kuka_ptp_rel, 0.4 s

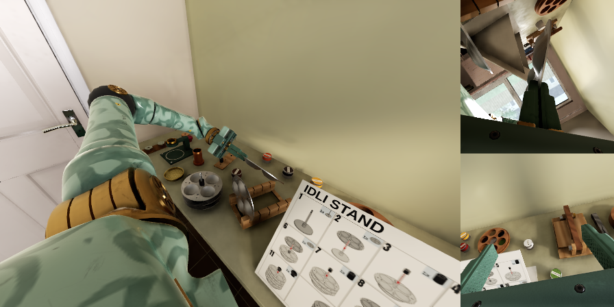R joints 30 110 19 135 -105 64 28, 440 -296 454, 85 18 -50, 22 -98 1, 110. L joints 24 104 -47 93 -16 85 -9, 401 425 225, 35 -90 -24, 72 9 69, 1. Torso joints 283. Base. Head 59 34. Camera 135 76 536, 43 70 -56, 85 -52 0

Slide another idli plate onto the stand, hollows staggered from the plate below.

R: PTP_REL {A1 -0.08, A2 0.05, A3 0.04, A4 -0.02, A5 0.01, A6 -0.05, A7 0.04}
L: PTP_REL {A1 7.78, A2 9.58, A3 -21.59, A4 12.36, A5 22.63, A6 -7.42, A7 -22.28}
L: GRIP(0.0)
